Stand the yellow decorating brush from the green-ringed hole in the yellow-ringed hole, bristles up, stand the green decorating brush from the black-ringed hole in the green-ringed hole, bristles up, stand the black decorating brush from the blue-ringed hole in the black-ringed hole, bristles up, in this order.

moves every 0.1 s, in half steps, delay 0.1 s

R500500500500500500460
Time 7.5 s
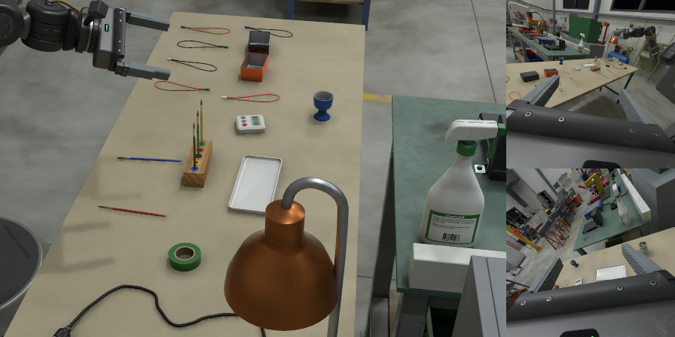C536 R466663566594529518508534406110e358685541 L383692773558507419419502442110e281707825

R498506505499500503460
R497514512498500505460
R492530526494502512460
R489548543489504519460
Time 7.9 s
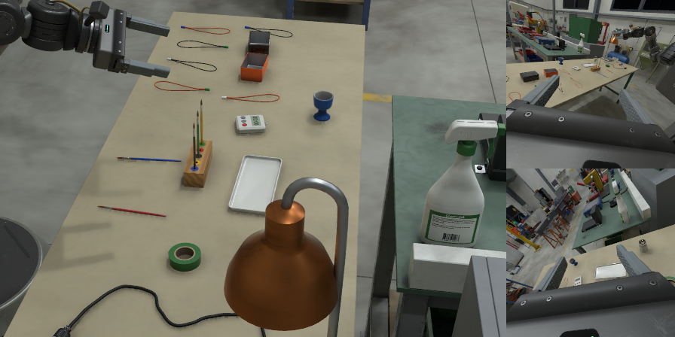C536 R465666567593532517506533406085e358685541 L383692773558507419419502442110e281707825

R485564556487504524460e500454496
R483578568485504529460e502426495
R481582571482504533471e514404502
R480582574482504533500e533398509
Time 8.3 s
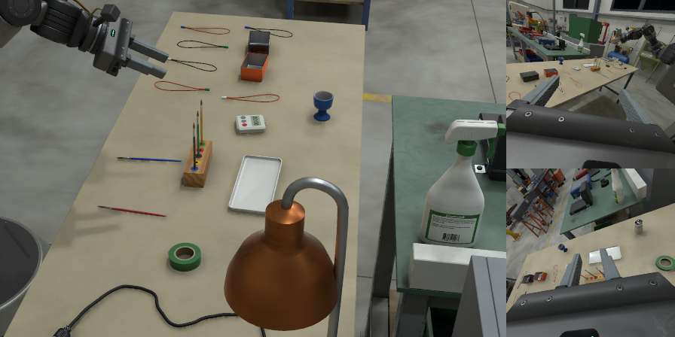C536 R462680580586551510498524403027e359675541 L383692773558507419419502442110e281707825

R481584571484504532500e555398523
R483584570484504532500e579416531
R485576561485502529500e595460537
R490558545488502521500
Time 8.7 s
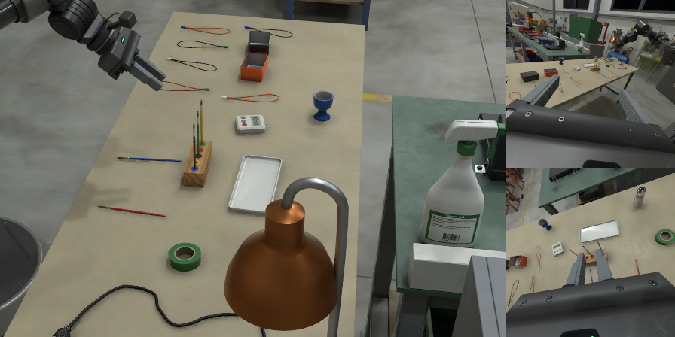C536 R458698595572570500491510401020e371654545 L383692773558507419419502442110e281707825

R494546534491502518500
R493540532492502515500e570500535
R494544534493502512500e561490535
R497550541497502508500e556498533
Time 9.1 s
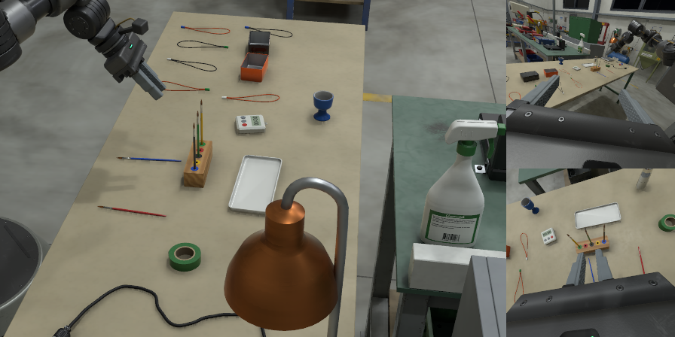C536 R456709603562578494489502401020e388653552 L383692773558507419419502442110e281707825

R500552542500500504500e551510533
R504554540499500503500e550514531
R507552534e549522532
R510550531e541528525
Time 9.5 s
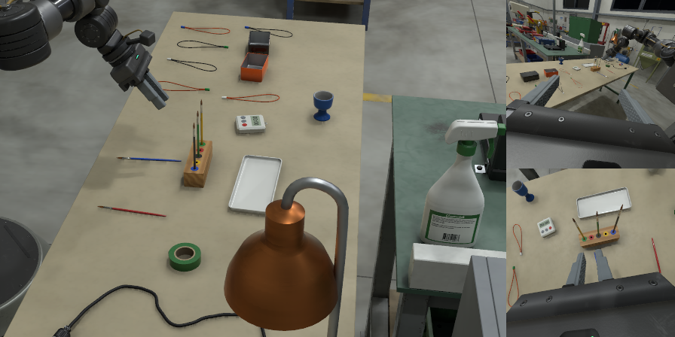C536 R457720612560580493488500401020e400655560 L383692773558507419419502442110e281707825

R514544524e529518519
R517540516e522506518
R518530509e512494512
R513518505e504490505
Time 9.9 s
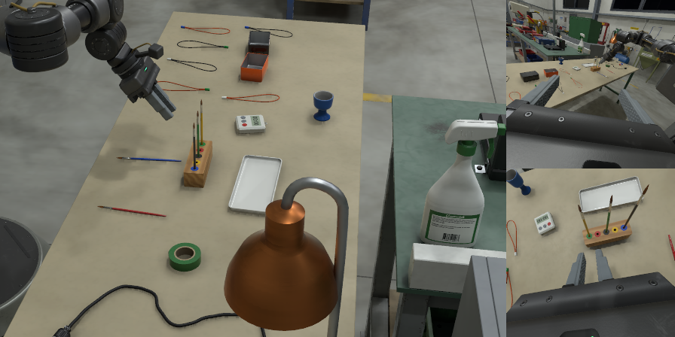C536 R460730616559580492488500401020e407659565 L383692773558507419419502442110e281707825

R507510501
hold
hold
hold
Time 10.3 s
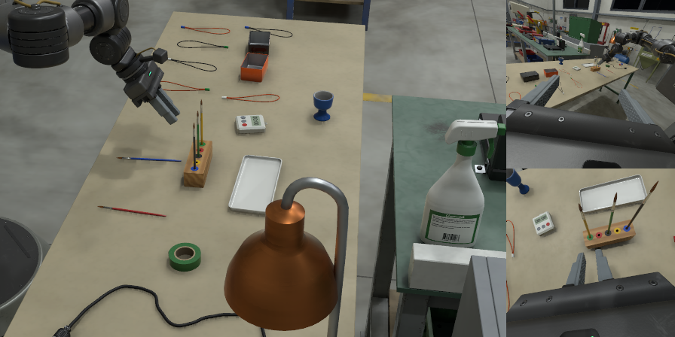C536 R462732617560580493488500401020e408658566 L383692773558507419419502442110e281707825

hold
R506504499e500498500
R514512498e500498500
R527522496500498500500e504504503
R538528495e504502503
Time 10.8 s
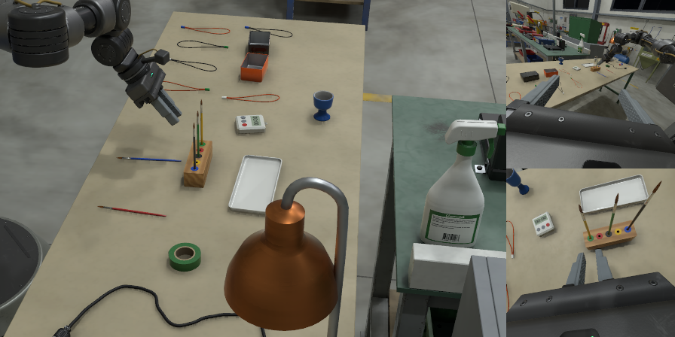C536 R463733616560580493488500401020e408657566 L383692773558507419419502442110e281707825

R543530493500498500500e508502507
R541526494e506510504
R536516496
R530508497
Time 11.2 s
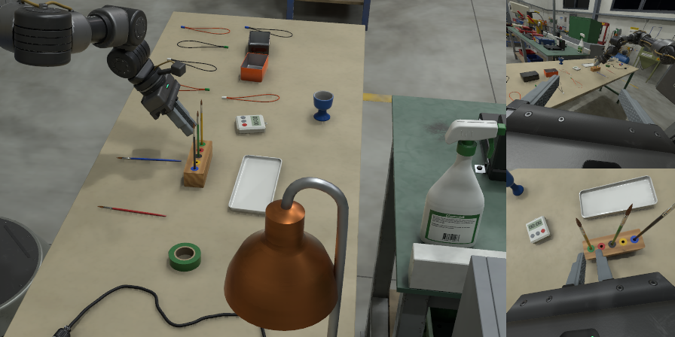C536 R472739615559580493489500401020e409658567 L383692773558507419419502442110e281707825

R521502499
R513500500
hold
hold
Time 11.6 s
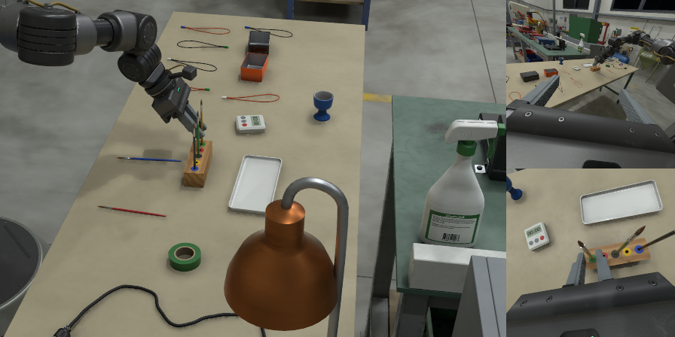C536 R477740615560580493489500401020e411659568 L383692773558507419419502442110e281707825

R500500500500500500480
hold
hold
hold
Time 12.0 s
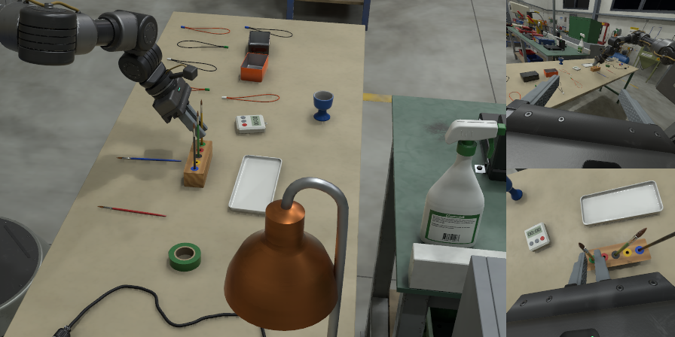C536 R477740615560580493489500401007e411658569 L383692773558507419419502442110e281707825

hold
hold
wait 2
R499488498
R499476498
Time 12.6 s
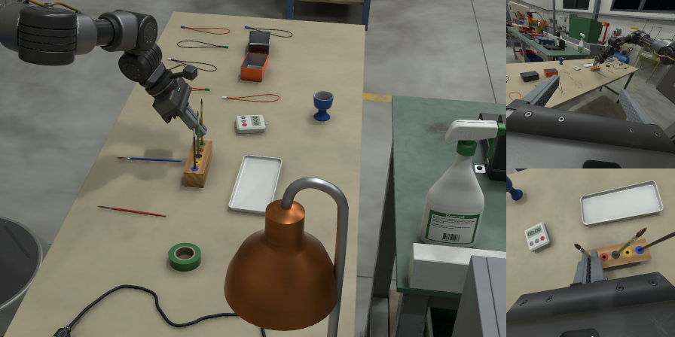C536 R477740615560580493489500401003e411658569 L383692773558507419419502442110e281707825

R500462500
R498454501
R492456497
R484464490
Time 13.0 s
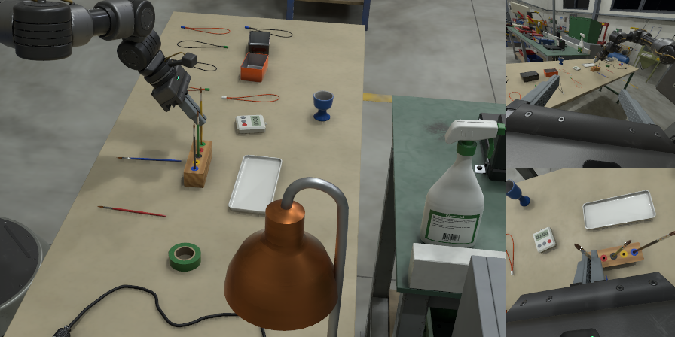C536 R477732614560580494489500401003e409655568 L383692773558507419419502442110e281707825

R471476481e473480480
R458490471e463464478
R460496457e453452476
R472500447
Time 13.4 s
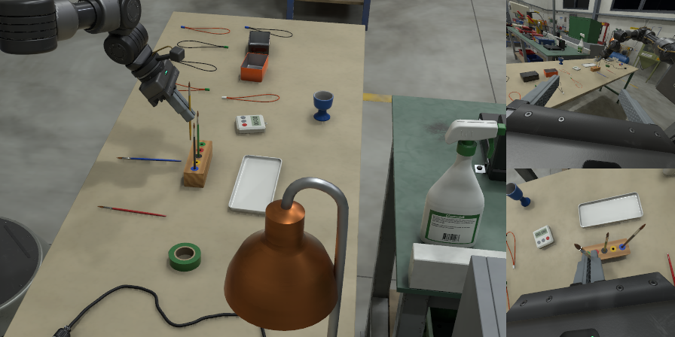C536 R470727610560580494489500401003e404651564 L383692773558507419419502442110e281707825

R487500444
R500502449
R519502465
R533502480
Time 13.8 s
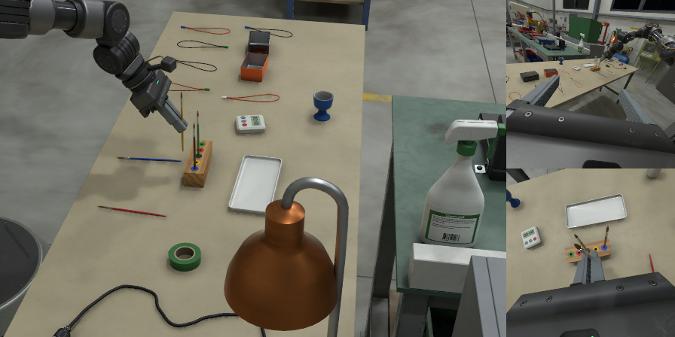C536 R468727598560580494489500401003e394642560 L383692773558507419419502442110e281707825

R536508492
R530516497
R514514498
R504510500
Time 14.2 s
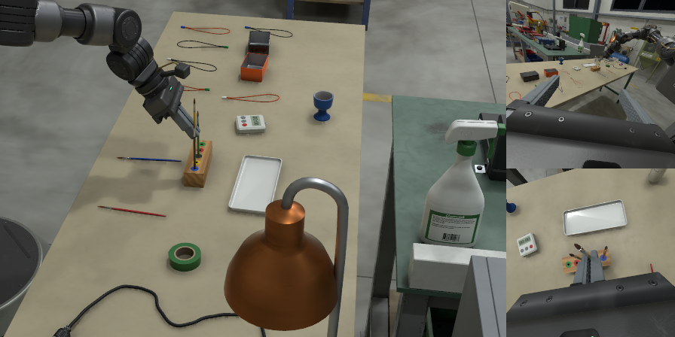C536 R475730597559580494489500401003e396645560 L383692773558507419419502442110e281707825

R500504500
hold
hold
R500504500499500498500
R498508501
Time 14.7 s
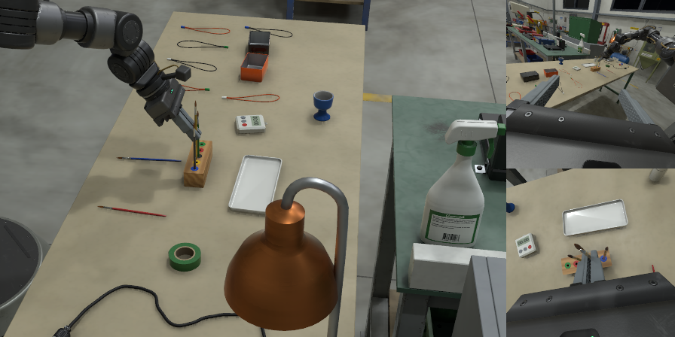C536 R475731597560580493489500401003e397647560 L383692773558507419419502442110e281707825

R498512501501500497500
R500516500
R500522500
R500526500
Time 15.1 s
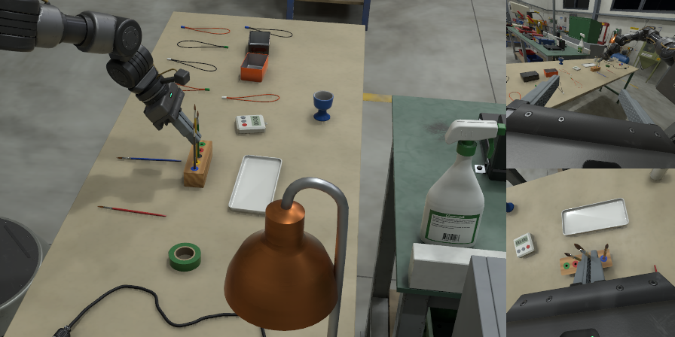C536 R475733597561579494489500401003e397648560 L383692773558507419419502442110e281707825

R500526500
R500522500
R498516501
R498508501
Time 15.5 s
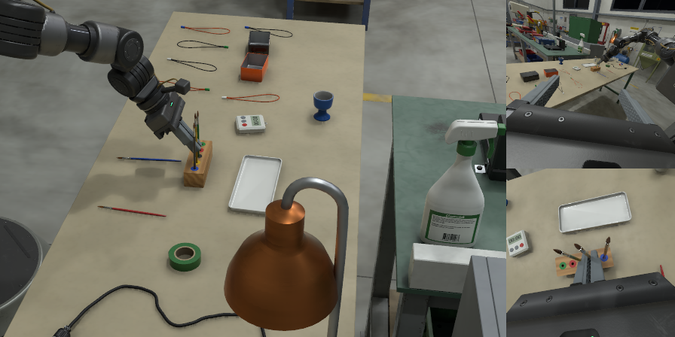C536 R475739597561579494489500401003e398651560 L383692773558507419419502442110e281707825

R500502500
hold
R500500500
hold
R500500500500500500510
hold
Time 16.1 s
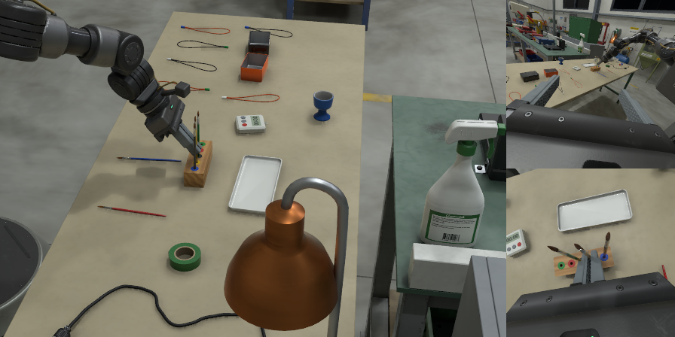C536 R475740597561579494489500401003e399652560 L383692773558507419419502442110e281707825

hold
hold
R497500499
R489498501
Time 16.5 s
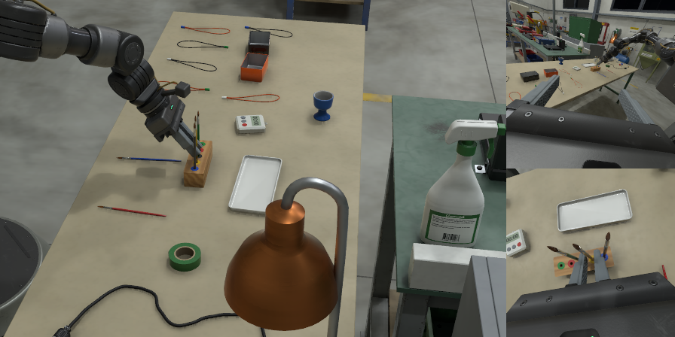C536 R475740597561579494489500401013e399652560 L383692773558507419419502442110e281707825

R479496503
R462494505
R452492507
R459490515499500503500
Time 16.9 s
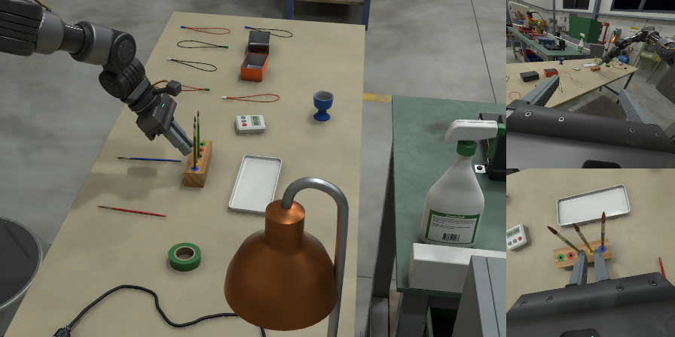C536 R469739597561579494489500401013e397649559 L383692773558507419419502442110e281707825

R474492524
R495496527
R511500523
R515500513
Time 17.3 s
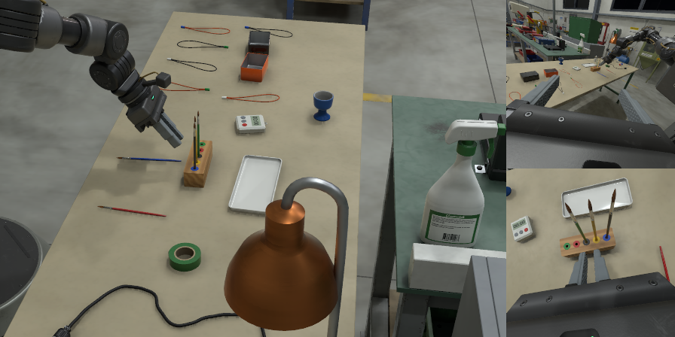C536 R465738602560580493489500401013e397648560 L383692773558507419419502442110e281707825

R512500506
R505500502
hold
hold
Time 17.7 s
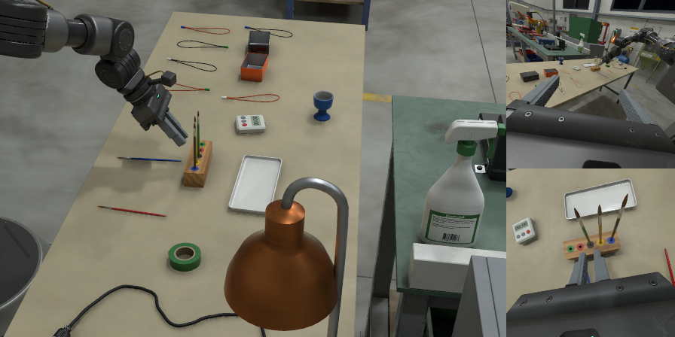C536 R467738603560580493489500401013e399651561 L383692773558507419419502442110e281707825

R506504499
R514506498
R523510498
R530510497
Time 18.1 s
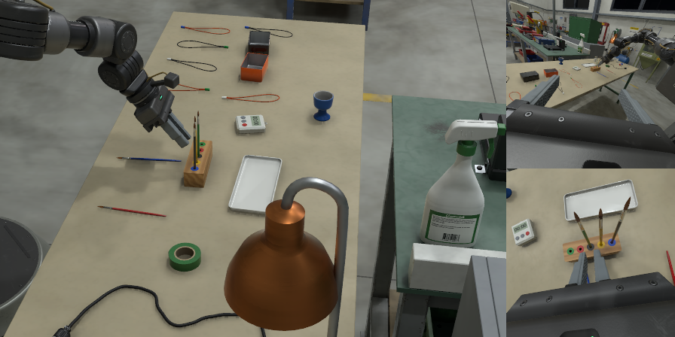C536 R469739603560580493489500401013e400652561 L383692773558507419419502442110e281707825

R530508497
R525504497
R517502499
R511500499
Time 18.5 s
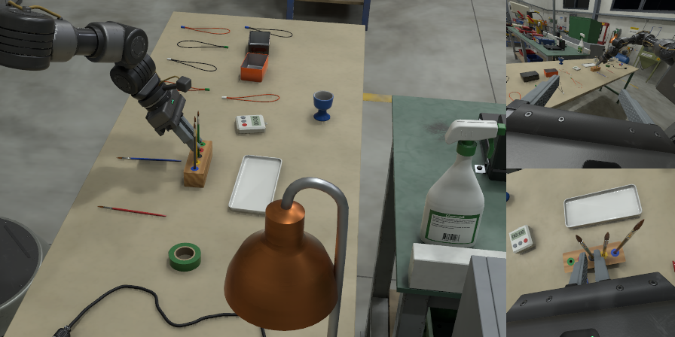C536 R475741603560580493489500401013e402657561 L383692773558507419419502442110e281707825

hold
hold
R500500500500500500486
hold
hold
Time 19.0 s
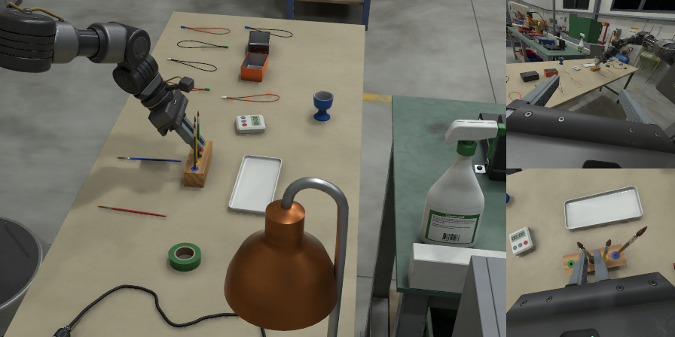C536 R476741603560580493489500401013e402658561 L383692773558507419419502442110e281707825

hold
hold
hold
R498488501
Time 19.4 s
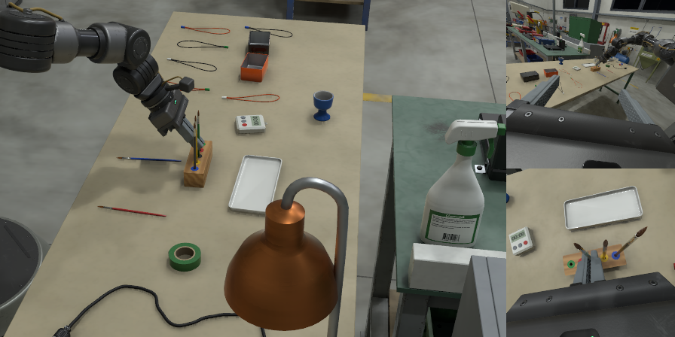C536 R476741603560580493489500401003e402658561 L383692773558507419419502442110e281707825

R498476501
R500462500
R501454502
R502456508
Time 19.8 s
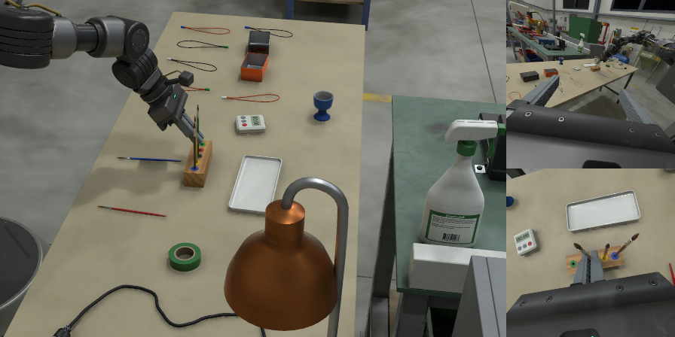C536 R476736603560580493489500401003e401655561 L383692773558507419419502442110e281707825

R502464519
R505480538
R504494547
R504506536
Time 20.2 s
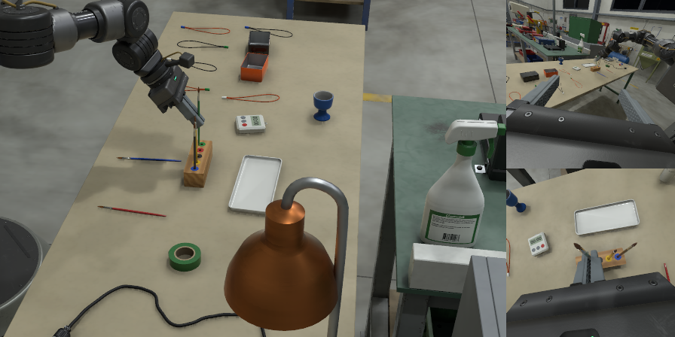C536 R477728607560580494489500401003e403658562 L383692773558507419419502442110e281707825

R503510521e523588516 Le500500500
R501512515e518542514
R502508514e513516509
R500510509
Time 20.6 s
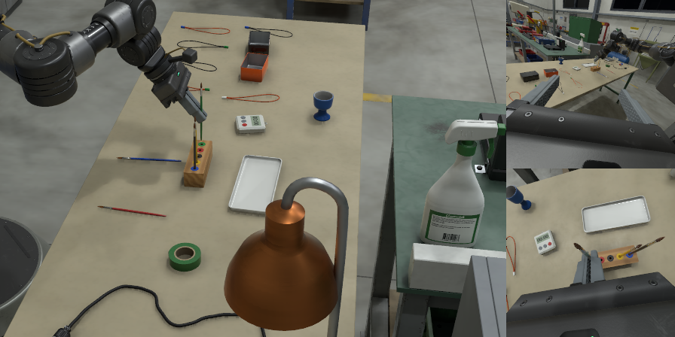C536 R478730613560580493489500401003e409675565 L383692773558507419419502442110e281707825

R499508503
hold
hold
hold
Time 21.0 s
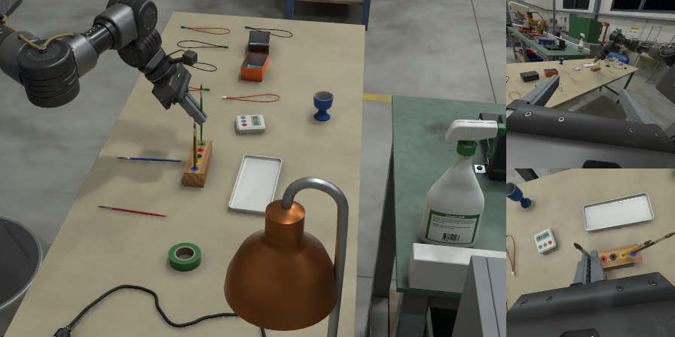C536 R478731614560580493489500401003e410676566 L383692773558507419419502442110e281707825

R500504500501500497500
R498508501500500496500
R497512499
R499514498499500498500
